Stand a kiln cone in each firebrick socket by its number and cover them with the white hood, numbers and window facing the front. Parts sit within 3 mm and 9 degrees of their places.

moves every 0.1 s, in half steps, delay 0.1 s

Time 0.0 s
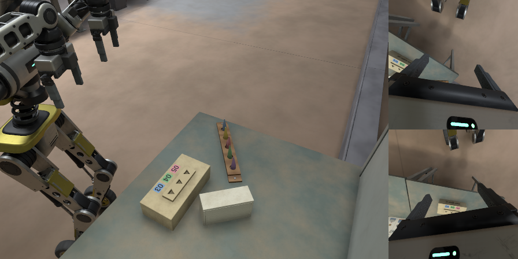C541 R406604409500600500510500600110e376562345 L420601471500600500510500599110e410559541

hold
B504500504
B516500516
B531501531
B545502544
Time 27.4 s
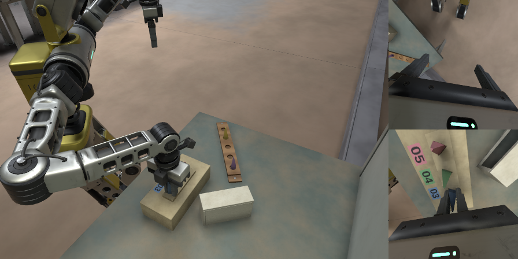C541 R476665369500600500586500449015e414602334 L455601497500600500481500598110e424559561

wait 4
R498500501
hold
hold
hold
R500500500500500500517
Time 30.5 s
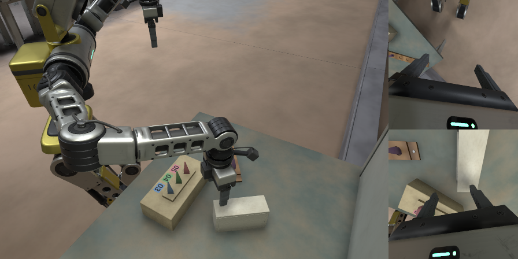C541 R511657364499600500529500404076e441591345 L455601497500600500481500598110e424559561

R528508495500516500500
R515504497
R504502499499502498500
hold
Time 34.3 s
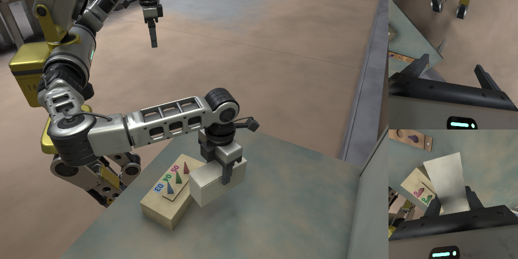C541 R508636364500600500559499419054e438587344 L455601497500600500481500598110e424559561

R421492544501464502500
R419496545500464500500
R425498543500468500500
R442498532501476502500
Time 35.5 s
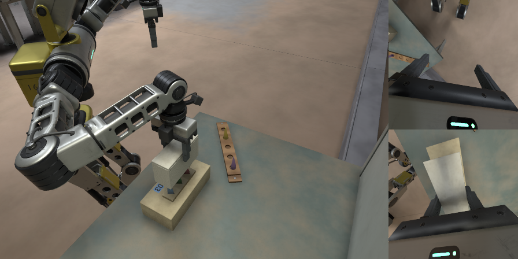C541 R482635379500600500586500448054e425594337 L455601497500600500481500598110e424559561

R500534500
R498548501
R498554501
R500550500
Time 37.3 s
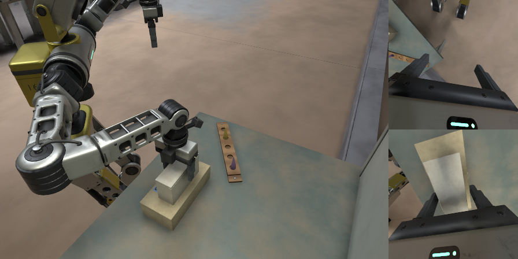C541 R482654379500600500586500449076e424597336 L455601497500600500481500598110e424559561

R500480500
R498458501
R494436502
R482426505
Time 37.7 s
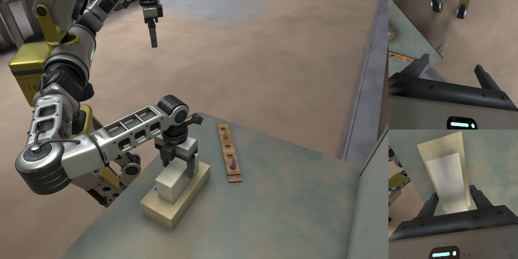C541 R482649379500600500586500449076e424597336 L455601497500600500481500598110e424559561

R465428512
R449436518
R440444521
R444458521
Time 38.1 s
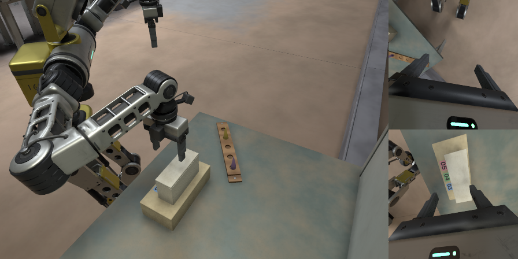C541 R475634381500600500586500449076e421597336 L455601497500600500481500598110e424559561

R460472515
R478484507
R492494503
R497500499
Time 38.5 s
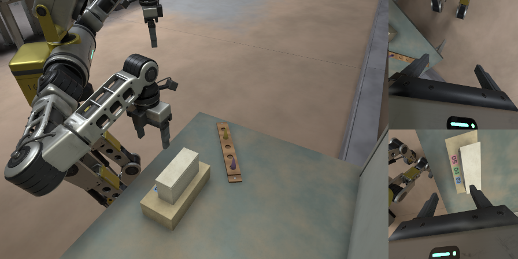C541 R466627385500600500586500449076e419597335 L455601497500600500481500598110e424559561

hold
hold
hold
hold
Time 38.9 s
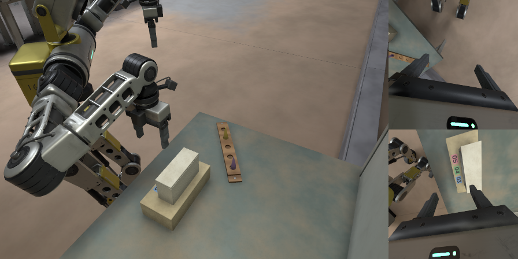C541 R465627385500600500586500449076e419597335 L455601497500600500481500598110e424559561

hold
hold
hold
hold
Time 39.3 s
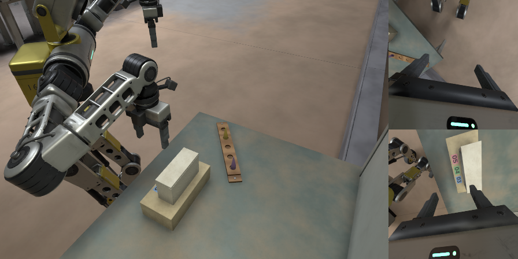C541 R465627385500600500586500449076e419597335 L455601497500600500481500598110e424559561

done
